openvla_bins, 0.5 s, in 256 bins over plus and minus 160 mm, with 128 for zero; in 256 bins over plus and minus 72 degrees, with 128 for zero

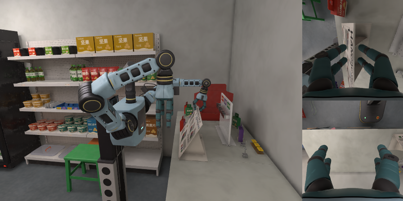R 55 67 690, 4 97 25, 18 -25 95, 112, tips 19 -66 131, 19 66 131, -19 66 131, -19 -66 131. L 383 67 1457, -22 93 29, 96 27 -12, 26, tips 19 21 131, 19 -21 131, -19 -21 131, -19 21 131. Base. Camera 701, -4 -97 -25

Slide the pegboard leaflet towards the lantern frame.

128 128 128 128 128 128 255 128 128 128 128 128 128 128 128 128 128 128 128 128 128 128 128 128 128 21 128 123 128 128 132 128 128 132 128 128 123 128 128 128 128
